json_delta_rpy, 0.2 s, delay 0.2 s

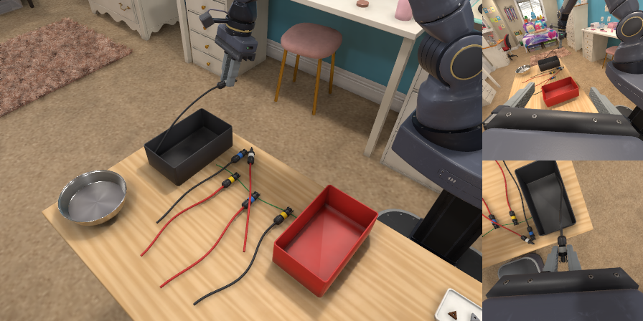R 307 -625 163, 27 -7 -96, -26 -97 0, 16. L 467 24 280, -23 -92 -31, -91 31 -26, 110. Camera 843 -87 657, -51 -47 -72, -67 74 -1

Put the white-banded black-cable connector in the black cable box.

{"right": {"position": {"x": 10.2, "y": -4.2, "z": -10.2}, "rotation": {"roll": -0.9, "pitch": 1.0, "yaw": 6.1}, "grip": 0.09}}
